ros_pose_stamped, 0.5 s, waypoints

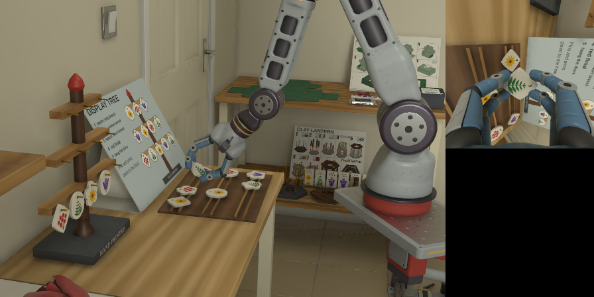R 707 -260 106, 55 -38 -74, 65 -37 67, 30, tips 19 -22 146, 18 24 146, -18 23 146, -18 -24 146. Base. Camera 1152 1109 614, -33 -89 -30, -94 34 2
pose: {position: {x: 0.7068, y: -0.2599, z: 0.1059}, orientation: {x: 0.812, y: 0.461, z: 0.154, w: 0.323}}
gripper: {position: 0.0300}
thumb: {thumb_x: 0.0192, thumb_y: -0.0221, thumb_z: 0.1460}
index: {index_x: 0.0184, index_y: 0.0240, index_z: 0.1458}
middle: {middle_x: -0.0184, middle_y: 0.0230, middle_z: 0.1456}
ring: {ring_x: -0.0184, ring_y: -0.0244, ring_z: 0.1460}
base: {forward: 0.0000, left: 0.0000, turn_left: 0.000}

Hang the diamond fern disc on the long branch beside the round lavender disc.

pose: {position: {x: 0.8060, y: -0.2523, z: 0.1284}, orientation: {x: 0.693, y: 0.382, z: 0.284, w: 0.542}}
gripper: {position: 0.0147}
thumb: {thumb_x: 0.0187, thumb_y: -0.0163, thumb_z: 0.1439}
index: {index_x: 0.0189, index_y: 0.0125, index_z: 0.1428}
middle: {middle_x: -0.0184, middle_y: 0.0137, middle_z: 0.1428}
ring: {ring_x: -0.0179, ring_y: -0.0130, ring_z: 0.1429}
base: {forward: 0.0000, left: 0.0001, turn_left: 0.000}
